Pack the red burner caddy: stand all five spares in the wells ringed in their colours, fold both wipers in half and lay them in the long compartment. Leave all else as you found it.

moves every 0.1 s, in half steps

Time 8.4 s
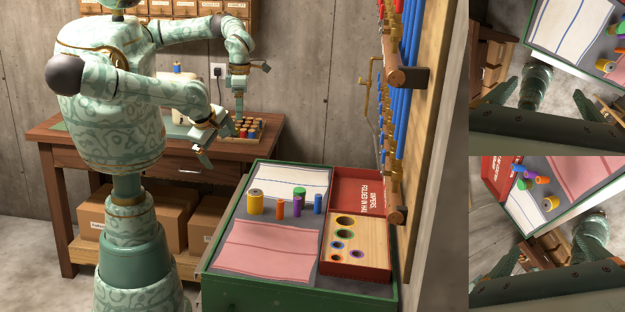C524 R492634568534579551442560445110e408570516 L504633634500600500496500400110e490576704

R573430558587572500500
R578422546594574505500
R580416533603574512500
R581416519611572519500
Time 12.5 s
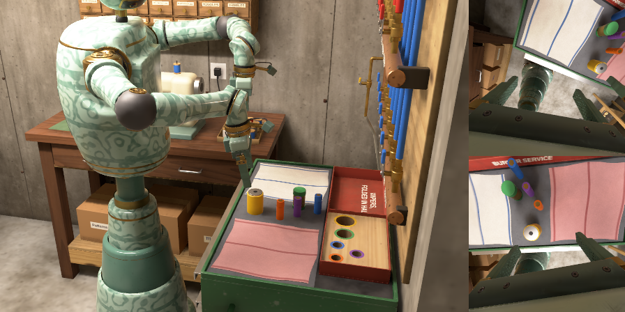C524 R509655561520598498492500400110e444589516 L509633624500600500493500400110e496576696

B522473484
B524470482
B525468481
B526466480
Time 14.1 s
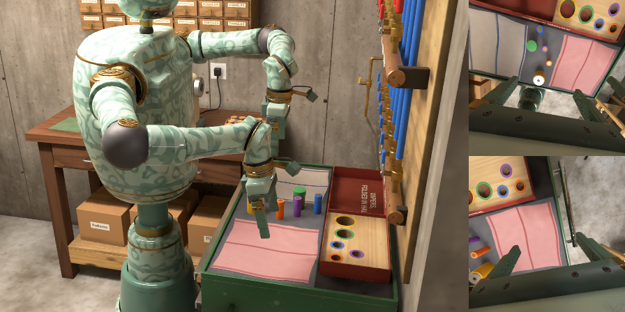C524 R519655503519598495476500403110e447589467 L529633565500600500477500403110e528576637

hold
hold
hold
hold
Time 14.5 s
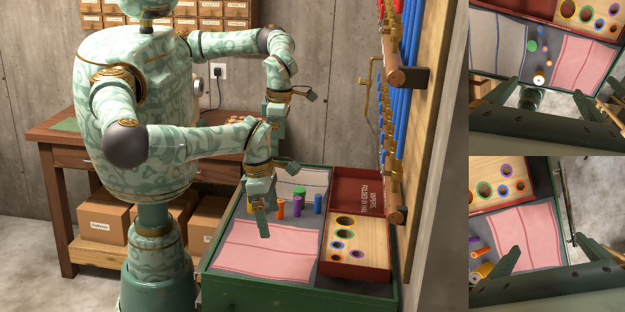C524 R519655503519598495476500403110e447589468 L529633565500600500477500403110e528576637

L498498501
R498496501e499506498 Le503504501
Re499512498 Le500506500
L500498500
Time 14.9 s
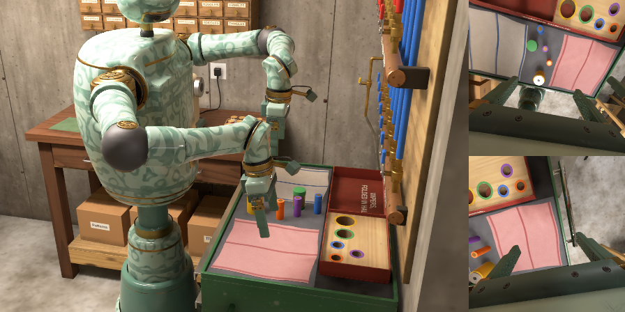C524 R518655503519598495476500403110e447590467 L529633565500600500477500403110e528576637

Re499518498 Le500508500
Re499524498 L498496501e501516502
Re500530496 Le503520501
Re501526497 Le500514500
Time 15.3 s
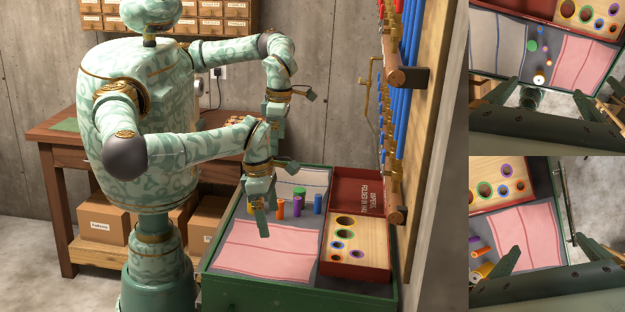C524 R519655503519598495476500403110e447595467 L529633565500600500477500403110e529579637

Re501528497 Le500516500
Re501528497 L498498501e501518497
Re503528496 Le502516499
Re503524498 Le500514500
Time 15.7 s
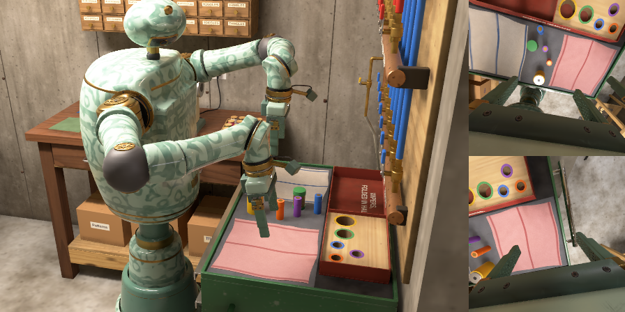C524 R519654503519598495476500403110e447601466 L529633565500600500477500403110e529583637

Re503526498 Le499516498
Re503530498 L499500503e499518498
R501500502e503526498 L500500500e500516500
Re504520500 Le500512500
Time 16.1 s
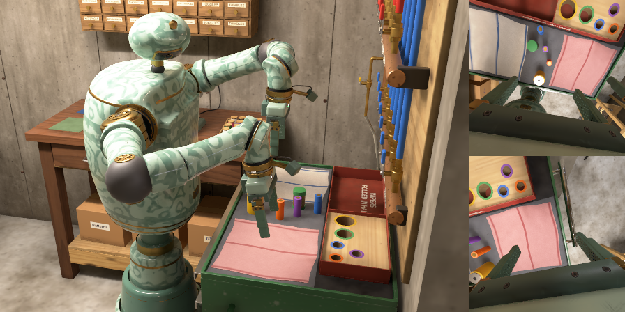C524 R519655503519598495476500403110e448606466 L529633565500600500477500403110e529586637

Re503516498 L498500501e500510496
Le500508500
L498502501
hold
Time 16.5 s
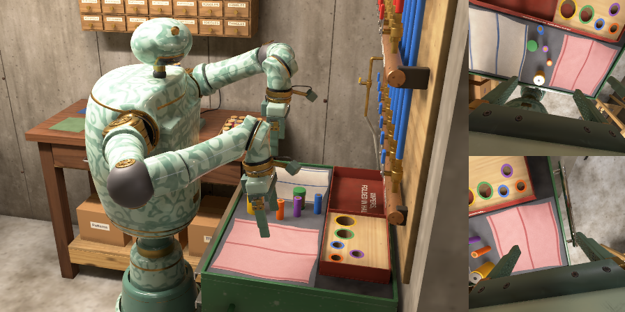C524 R519655503519598495476500403110e448609465 L529633565500600500477500403110e529588637

hold
R498502501
hold
hold
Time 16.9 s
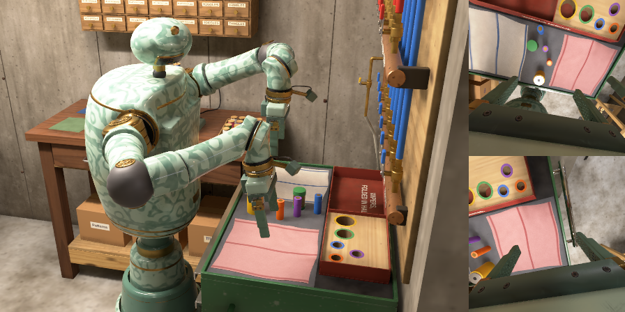C524 R519655503519598495476500403110e448609465 L529633565500600500477500403110e529588637

R509506536501500497489 L509510534
R517512573499500494474 L522520568
R524516601496500493500 L532528594
R526518609498500492486 L533530601
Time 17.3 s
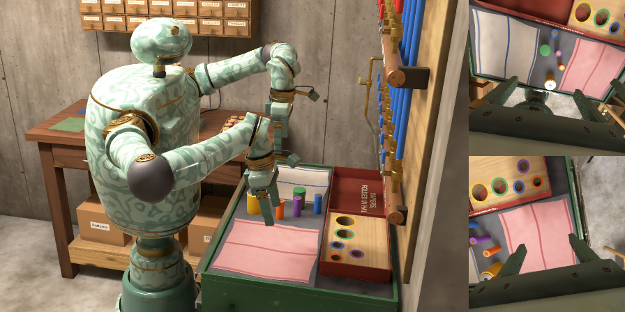C524 R522658519523597494476499403071e457607468 L533638579500600499477499403110e532590649

R524520610501500493500 L531532602e516524599
R522520606499500494486 L528532601e509526598
R525520607498500492500 L531532602e502528602
R527518611500498491487 L532530603
